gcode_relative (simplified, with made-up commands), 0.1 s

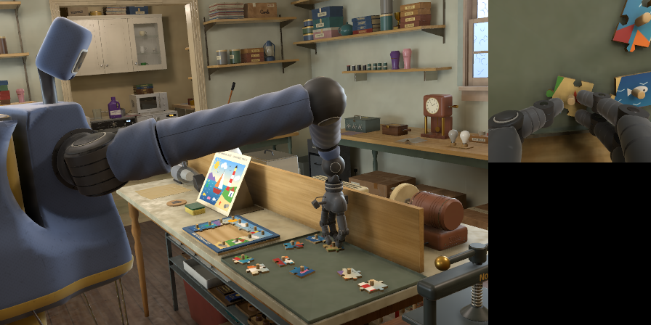R 856 -278 35, 0 1 -100, 33 94 1, 17, tips 0 -20 177, 15 19 179, -15 19 178. Base. Camera -372 -1386 656, 60 78 -20, 78 -62 -8

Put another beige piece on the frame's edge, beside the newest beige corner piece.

G91 G1 X0.0 Y0.4 Z-0.4 A0.0 B0.0 C0.0 S7.3
M100 (thumb) 0.0 3.0 0.0
M100 (index) 0.0 -3.0 0.0
M100 (middle) 0.0 -2.6 0.0
